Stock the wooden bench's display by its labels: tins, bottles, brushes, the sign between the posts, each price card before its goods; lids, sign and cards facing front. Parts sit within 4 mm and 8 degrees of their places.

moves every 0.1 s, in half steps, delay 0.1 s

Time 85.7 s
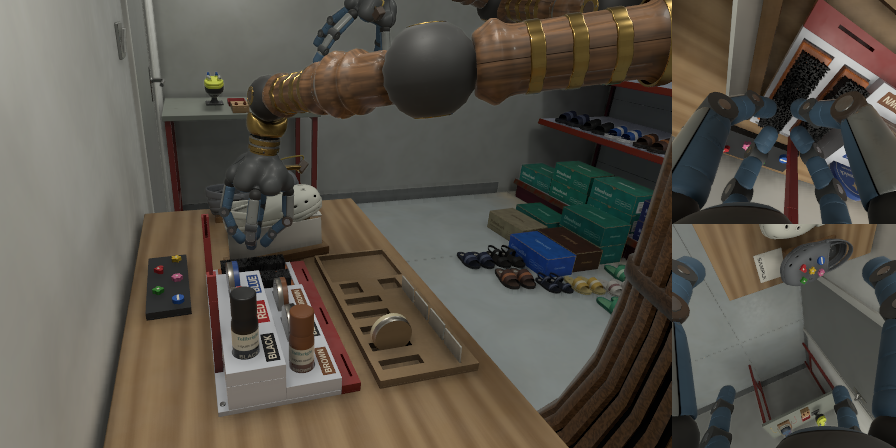C524 R507530563463591516432461562195t500390679i609500679m500609679r391500679e611493616 L460608477486599495599514503028t500524679i524500678m500476678r477500678e528516396

L511484517506464503500t500496499i495500499m500506499r504500499e501500524
L511486520504466504500t500493497i491500496m500510496r508500496e502502528
L513490523504466504500t500501501i501500501m500499501r499500501e503504530
L515492522504466504500t500497499i496500498m500504498r504500498e503500527
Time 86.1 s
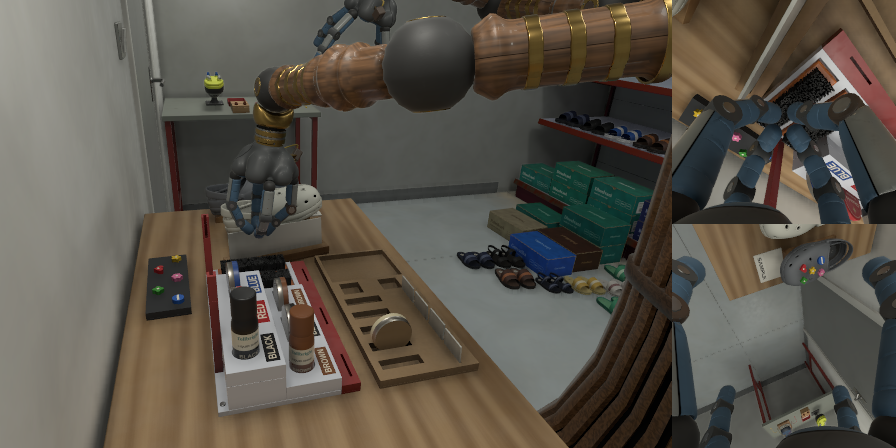C524 R507530563463591516432461562195t500390679i609500679m500609679r391500679e611493616 L462605482485599494594516531012t500517676i516500675m500485675r484500675e528514399

L513494520504466504500t500504503i506500504m500494504r494500504
L512492522504464504500
L513492523506464503500
L515494522506466503500
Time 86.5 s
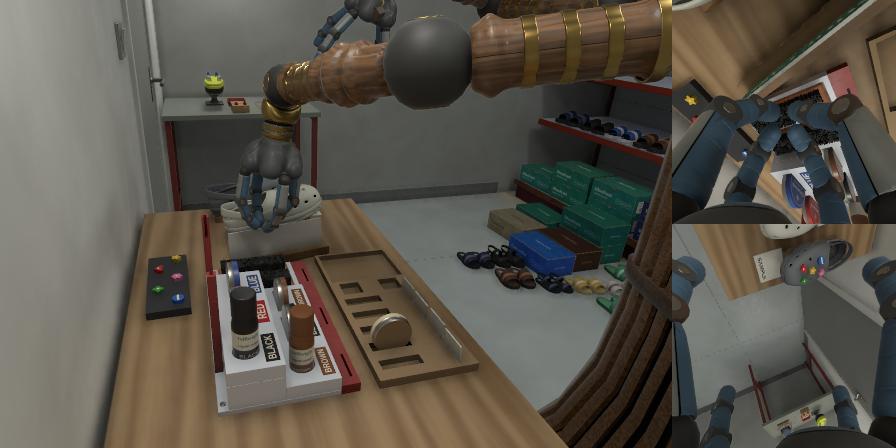C524 R508530563463591516432461562195t500390679i609500679m500609679r391500679e611493616 L465604487484598493581518556020t500520679i520500678m500481679r480500678e529514403

L513494520504466504500m500499500
L512494522504466504500e506498533
L512494522504466504500
L513494523505466506500
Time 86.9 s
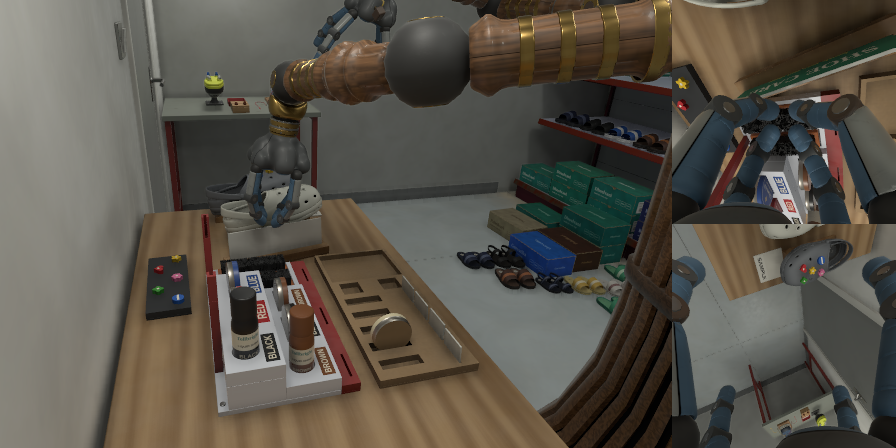C524 R508530563463591516432461562195t500390679i609500679m500609679r391500679e611493616 L467603492483598492563517576022t500521679i521500679m500480679r479500679e530514408

L515496522505464506500
L513500520505466506500
L511506517504470504500
L508512512504474504500
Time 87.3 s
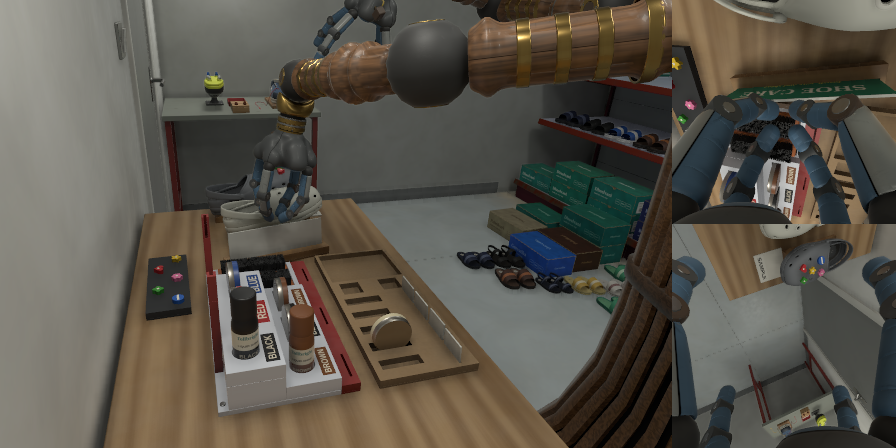C524 R508530563463591516432461562195t500390679i609500679m500609679r391500679e611493616 L469603498481598491540516590022t500521679i521500679m500479679r479500679e531515412

L507510504503480503500
L504504502501488501500e507500516
L501500499501494501500
hold
